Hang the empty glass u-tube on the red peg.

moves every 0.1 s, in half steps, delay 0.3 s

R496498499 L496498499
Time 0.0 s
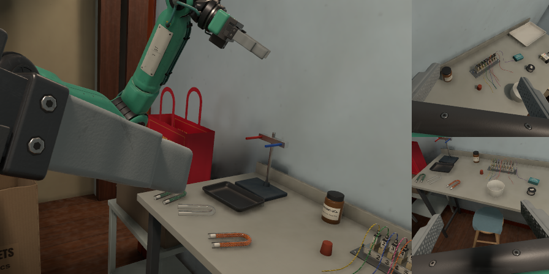C515 R488515296551541576585487450110e422546188 L533502444586548482480500402110e447553486

hold
R497492500
R499486499e501490501 Le498502496
R499482499e497482500 L499500499e498502493
R496476499e497478500 Le498504490
R496472499e500474500 Le498504490
R497466497e500468500 Le495502487
R497464497e500466500 Le494502486
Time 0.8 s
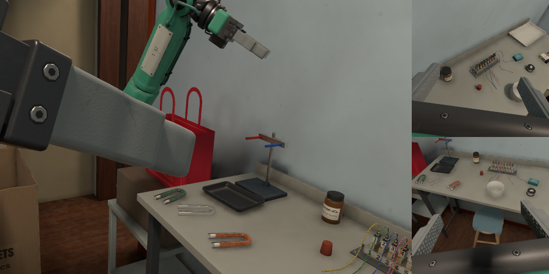C515 R488513296551541576585487450110e422544188 L533502444586548482480500402110e446554486

R496460499e500462500 Le493500485
R497458500e501460501 Le490500485
R497454500e501458501 Le488498483
R496454499e501458501 Le487498482
R496454499e500458500 Le484498482
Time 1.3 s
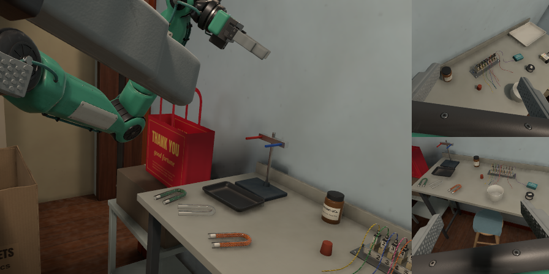C515 R488504296551541576585487450110e422535188 L533502444586548482480500402110e445555482

R497456497e500458500 Le484496482
R499456499e500458500 Le484494482
R497460500e500460500 Le483494483
R497462500e500464500 Le483492483
R496466499e500468500 Le484492485
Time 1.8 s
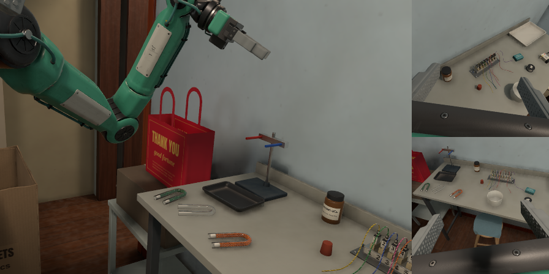C515 R488493296551541576585487450110e422524188 L533502444586548482479500402110e441554477

R497470497e500472500 Le487492488
R497474497e500478500 Le490494490
R496480499e501484501 Le493494493
R497484500e501490499 L496496499
hold
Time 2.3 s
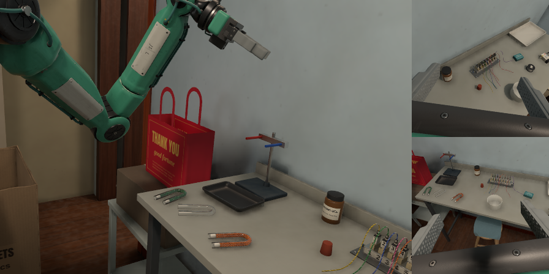C515 R488483296551541576585487450110e422514188 L533502444586548482480500402110e437553473

hold
L497500500500500500460
L492522503502498504500
R496498499 L482548508500494508500
L472574512500492514500
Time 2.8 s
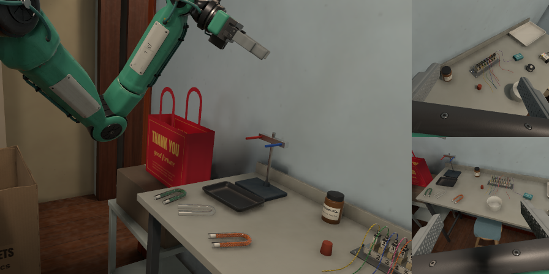C515 R488481296551541576585487450110e422511188 L533502444586548482480500402109e436552472

L466594515500490517500
L465604516500488520500
L465606516500488520500
L465604516502490518500
L464604518500490517500
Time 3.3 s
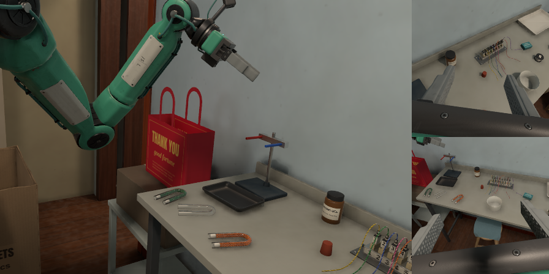C515 R488480296551541576585487450110e422511188 L528517447582555487485499401070e427559468

L464604518500490517500
L462606516500488520500
L462604516500488520500
L465604516500488520500e450514469
L465606516502490521500e455512469
